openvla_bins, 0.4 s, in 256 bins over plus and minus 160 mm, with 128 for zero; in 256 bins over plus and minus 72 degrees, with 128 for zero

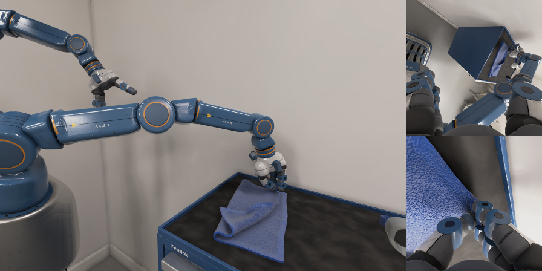R 241 165 701, 32 90 29, 86 -40 32, 0, tips 0 -5 115, 19 6 119, -19 6 118. L -316 -125 747, 54 84 7, 84 -53 -8, 115, tips 0 72 116, 15 -71 117, -15 -71 117. Camera 1305, 2 -98 -21

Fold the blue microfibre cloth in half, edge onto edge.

125 128 129 128 128 128 0 128 128 128 128 128 128 128 128 128 128 128 128 128 128 128 255 128 128 128 128 128 128 128 128 128
